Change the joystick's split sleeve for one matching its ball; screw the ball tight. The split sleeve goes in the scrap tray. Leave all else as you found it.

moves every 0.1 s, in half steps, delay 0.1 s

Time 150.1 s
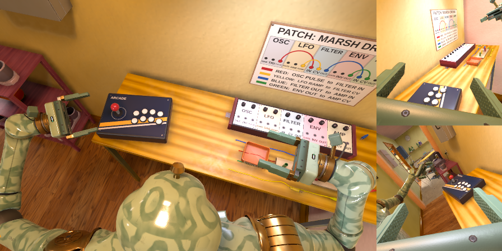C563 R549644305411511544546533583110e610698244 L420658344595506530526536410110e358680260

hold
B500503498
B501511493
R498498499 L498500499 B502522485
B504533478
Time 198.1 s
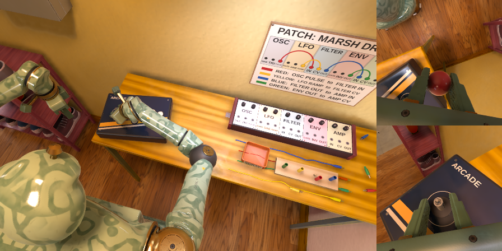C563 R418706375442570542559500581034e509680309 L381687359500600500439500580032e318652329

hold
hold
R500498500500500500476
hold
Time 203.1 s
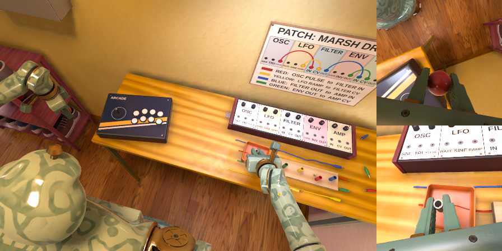C563 R564710327505569572600500493013e562644220 L381687359500600500439500580032e318652329

hold
hold
hold
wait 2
R497500501
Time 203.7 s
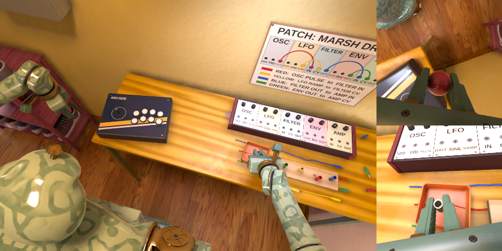C563 R565710327505569572600500493013e562644220 L381687359500600500439500580032e318652329

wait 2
R500498500
hold
R500500500
R501508498
R501516498
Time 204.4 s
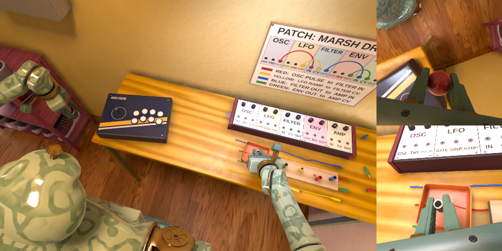C563 R565710327505569572600500493013e562644220 L381687359500600500439500580032e318652329

R501530498499500497500
R500538500
R498534499499500497500
R499524497
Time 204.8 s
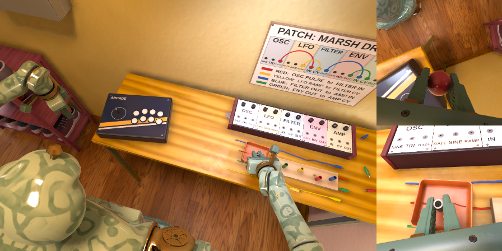C563 R565716327506569572600499493013e563647222 L381687359500600500439500580032e318652329

hold
hold
R500500500
hold
R500498500500500500519
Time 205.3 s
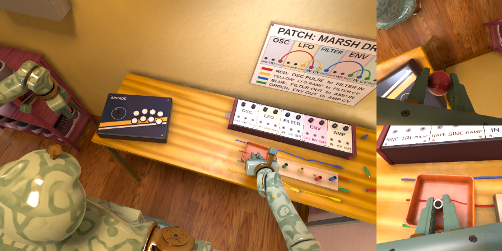C563 R565719327507570572600498493013e563648222 L381687359500600500439500580032e318652329

hold
hold
hold
hold
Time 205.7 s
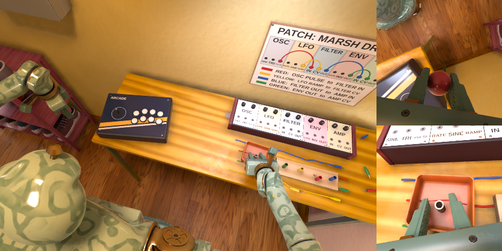C563 R565719327507570572600498493032e563648222 L381687359500600500439500580032e318652329

R499490497
R500478496
R502458492
R508442486500502500500e491472472
R536440474500508500500
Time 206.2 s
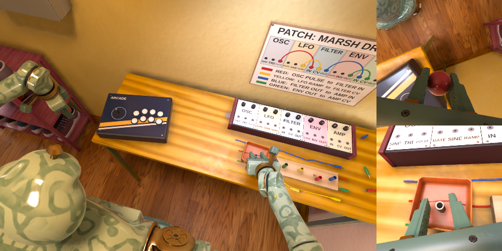C563 R565715326507570572600498493032e562645221 L381687359500600500439500580032e318652329

R565450464502514501500
R585464453502518501500
R591476447502520501500
R592488442501520498500
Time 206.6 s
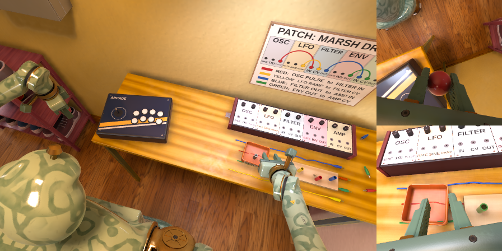C563 R577705319512569571599499484032e559638214 L381687359500600500439500580032e318652329

R590494441501518498500
R592498438500518500500
R590498437502520501500
R588500436502520501500
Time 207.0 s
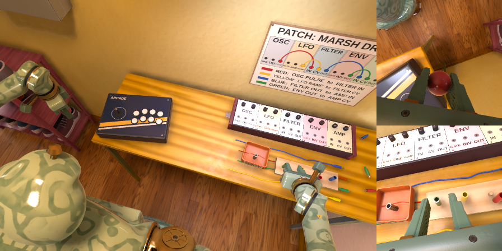C563 R595703307521569569596499472032e557634209 L381687359500600500439500580032e318652329

R586500439500520500500
R577510452500518500500
R563520467501516498500
R540524486500512500500
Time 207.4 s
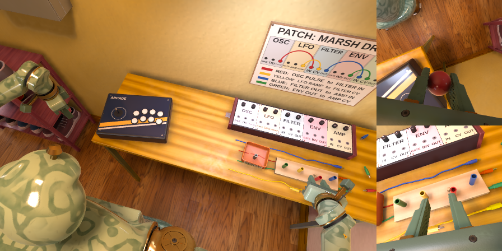C563 R613704295530568567591500459032e556637206 L381687359500600500439500580032e318652329

R520520498500508500500
R506512501 L498498499
hold
hold
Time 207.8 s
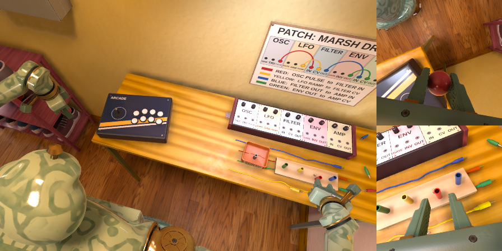C563 R619708294534568565589500454032e557639208 L381687359500600500439500580032e318652329

hold
R500506507
R502514513
R505522519
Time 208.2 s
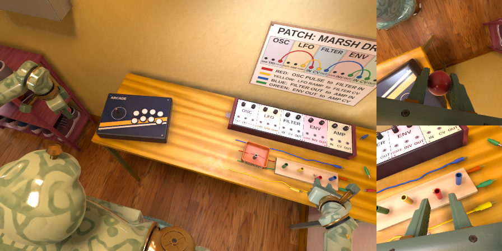C563 R619709295534568565589500454032e558639209 L381687359500600500439500580032e318652329

R508528523
R510530527
R513526526
R511520520
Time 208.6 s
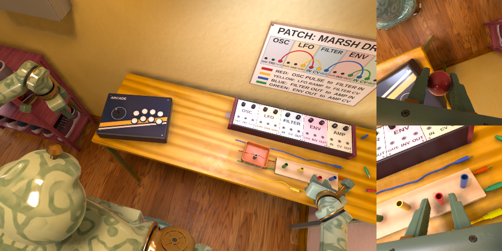C563 R620715300534568565589500454032e560643214 L381687359500600500439500580032e318652329

R508516514
R505508507
hold
hold
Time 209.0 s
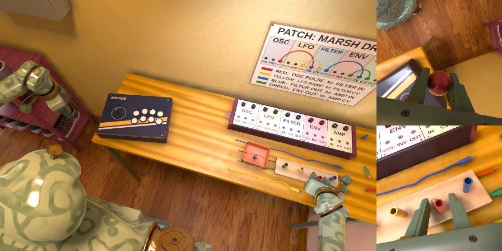C563 R622718303534568565588500453032e562647218 L381687359500600500439500580032e318652329

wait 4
R501500498
hold
hold
hold
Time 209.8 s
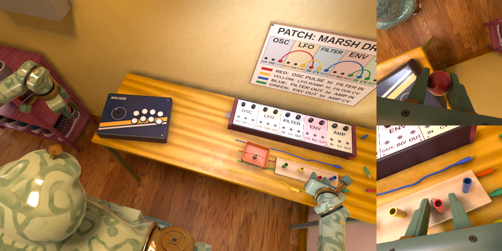C563 R622718303534568565588500453032e562647218 L381687359500600500439500580032e318652329

R498498499500500500478
hold
hold
hold
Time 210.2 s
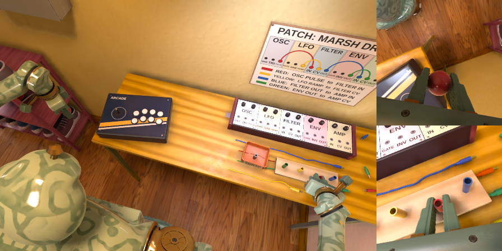C563 R622718303534568565588500453012e562647218 L381687359500600500439500580032e318652329

R501496498
R501492498
R500482500
R498470499
R498462499
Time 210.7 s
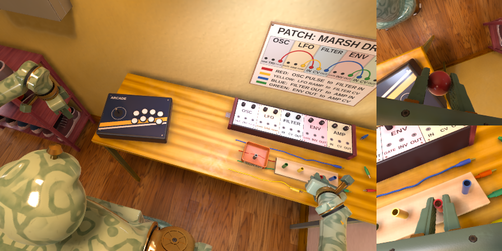C563 R622715303534568565589500453012e561646217 L381687359500600500439500580032e318652329

R500460500
R500468500
R500478500
R500486500
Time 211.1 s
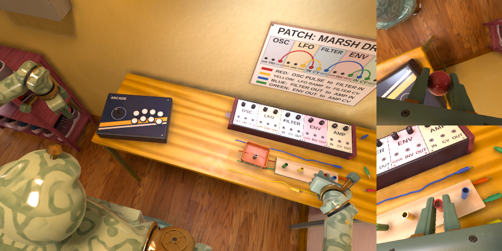C563 R622708303534568565588500453012e561643215 L381687359500600500439500580032e318652329

hold
hold
hold
R492490502500498500500e498506492
R484480504500494500500e495500488
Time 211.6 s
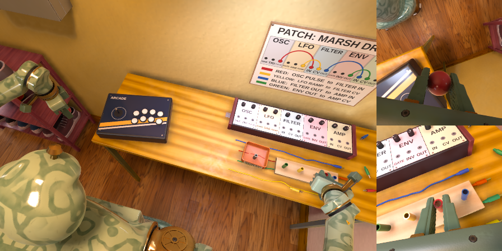C563 R622707303534568565588500453012e560643214 L381687359500600500439500580032e318652329

R471462511500490500500
R453450517500486500500
R431444527500482500500
R411452534500478500500
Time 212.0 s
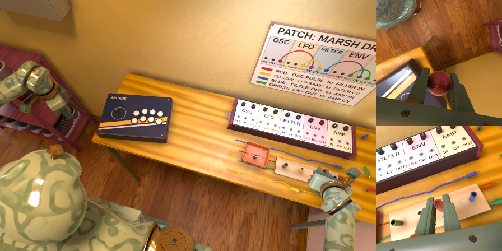C563 R616700305530568567591500459012e559641212 L381687359500600500439500580032e318652329

R399470538500478500500
R394486540500478500500
R390494542501478503500
R389498540501478503500e502504504
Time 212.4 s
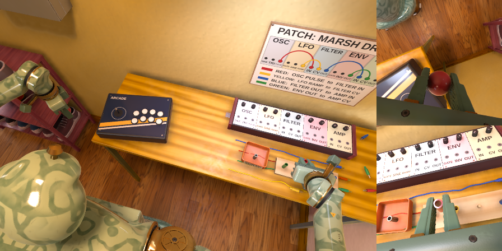C563 R597693312520568570596499473012e557636209 L381687359500600500439500580032e318652329

R389498540501478503500
R391498541500478500500
R391500541500478500500
R389498540501478503500
